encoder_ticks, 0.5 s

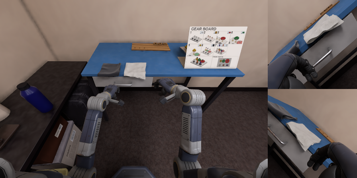R joints 4 20 0 113 22 -74 -18, 543 -148 872, 40 15 -91, 85 31 42, 31, tips 15 23 124, 23 70 125, 6 70 125, -10 40 66, -21 39 59. L joints -4 14 -4 102 3 -56 -2, 573 121 792, 39 -7 -92, -90 16 -40, 30, tips 15 -24 124, 23 -69 125, 6 -70 125, -10 -41 66, -21 -39 59. Torso joints 461. Base. Head 0 46. Camera 114 0 1323, 70 0 -72, 0 -100 0
2093,2274,2043,3338,2297,1202,1846,31,15,23,124,23,70,125,6,70,125,-10,40,66,-21,39,59,2000,2209,2005,3214,2083,1412,2025,30,15,-24,124,23,-69,125,6,-70,125,-10,-41,66,-21,-39,59,461,0,0,2048,2049,2569

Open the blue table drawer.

2042,2281,2027,3263,2292,1437,1854,31,15,23,124,23,70,125,6,70,126,-10,41,65,-21,39,59,1980,2222,2006,3097,2037,1651,2070,30,15,-25,124,23,-69,125,6,-69,125,-10,-41,65,-21,-39,60,461,0,0,2048,2050,2569
